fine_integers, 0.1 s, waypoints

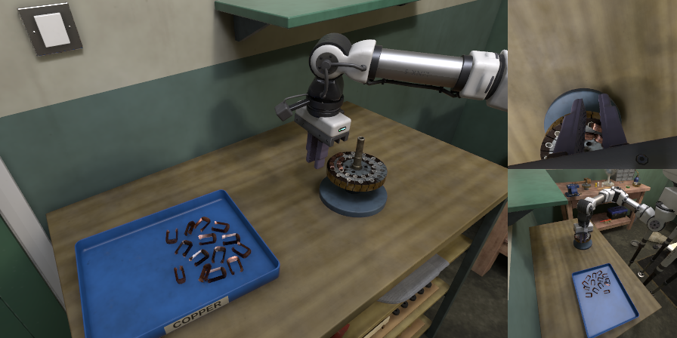R 740 22 123, 7 3 -100, 95 29 8, 17. Base. Camera 202 284 522, 79 -18 -58, -26 -97 -5
73970,2170,12313,18512,24900,1030,1652,0,0,0

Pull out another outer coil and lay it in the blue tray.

77693,-4544,12751,18582,24672,1133,1652,0,-7,-2
